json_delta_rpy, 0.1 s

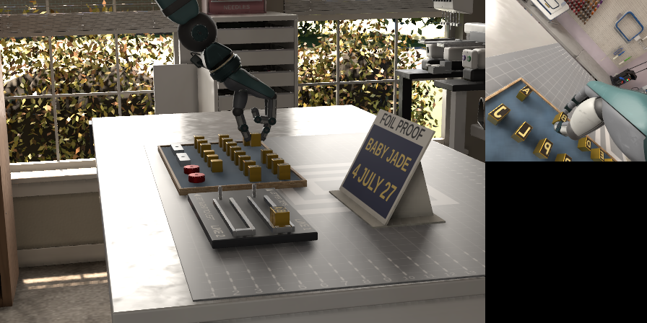R 71 -681 50, 0 0 -100, 0 -100 0, 7, tips 15 30 124, 16 60 126, 6 44 70. Base. Camera -1485 -363 348, 96 -18 -22, -19 -98 -2

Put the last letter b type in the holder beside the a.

{"arm": {"position": {"x": 0.8, "y": 12.9, "z": 8.0}, "grip": 0.00}}
